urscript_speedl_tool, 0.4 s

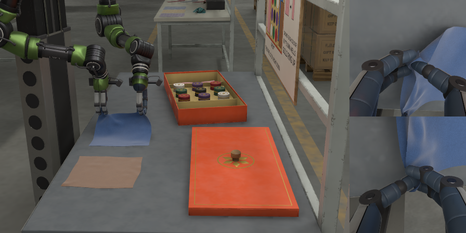R -289 600 1739, 0 100 -1, -8 -1 -100, 0, tips 0 6 140, 12 5 144, -12 15 144. L -140 600 1728, 0 100 1, -8 1 -100, 0, tips 0 13 142, 12 3 145, -12 -1 141. Base. Camera 1480, -1 34 94, 100 2 0

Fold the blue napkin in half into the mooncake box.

speedl(in_tool([0.021, -0.027, -0.118, 0.02, -0.01, -0.06]), a=5) # right
rq_move(255) # right
set_thumb([0.000, 0.000, 0.000]) # right
set_index([0.000, 0.000, 0.000]) # right
set_middle([0.000, 0.000, 0.000]) # right
speedl(in_tool([0.020, -0.034, -0.120, 0.00, 0.00, -0.05]), a=5) # left
rq_move(255) # left
set_thumb([0.000, 0.000, 0.000]) # left
set_index([0.000, 0.000, 0.000]) # left
set_middle([0.000, 0.000, 0.000]) # left
set_base([0.000, 0.000, 0.000])
